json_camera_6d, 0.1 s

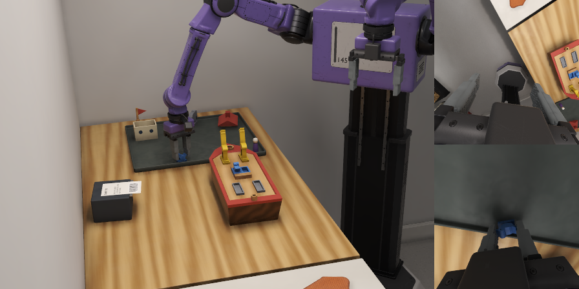R -122 32 2110, 5 91 41, 82 -27 51, 35. L 376 -138 1483, 4 91 41, -87 -17 47, 94. Base. Camera 1739, -4 -91 -41
{"right": {"position": [-0.122, 0.032, 2.110], "rotation": [-0.575, -0.312, 0.757, 0.817, -0.271, 0.509], "gripper": 0.035}, "left": {"position": [0.376, -0.138, 1.483], "rotation": [-0.494, 0.373, -0.785, -0.868, -0.165, 0.467], "gripper": 0.094}, "base": [0.000, 0.000, 0.000]}

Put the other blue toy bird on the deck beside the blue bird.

{"right": {"position": [-0.121, 0.011, 2.099], "rotation": [-0.606, -0.301, 0.736, 0.794, -0.283, 0.538], "gripper": 0.017}, "left": {"position": [0.377, -0.138, 1.483], "rotation": [-0.494, 0.373, -0.785, -0.868, -0.165, 0.467], "gripper": 0.094}, "base": [0.000, 0.000, 0.000]}
